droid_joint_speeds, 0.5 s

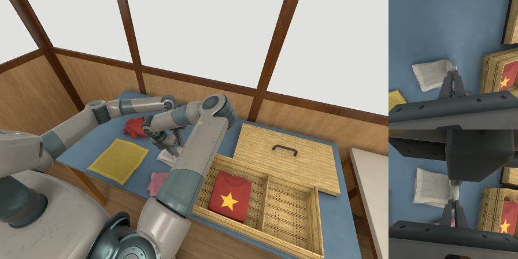R joints 107 9 -121 109 -93 77 -83, 551 -63 867, 19 -30 -94, -1 -95 30, 9. L joints 78 13 -81 78 95 -83 -116, 623 -63 869, -18 -31 -93, 5 -95 30, 7. Torso joints 665. Base. Camera 63 -366 1658, 64 26 -72, 38 -93 1

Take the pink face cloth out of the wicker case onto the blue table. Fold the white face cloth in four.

[-0.06, -0.31, -0.03, -0.28, 0.12, 0.20, -0.03, 0.96, -0.13, 0.25, 0.09, 0.16, 0.06, 0.19, -0.14, 0.97, 0.002, 0.000, 0.000, 0.000]
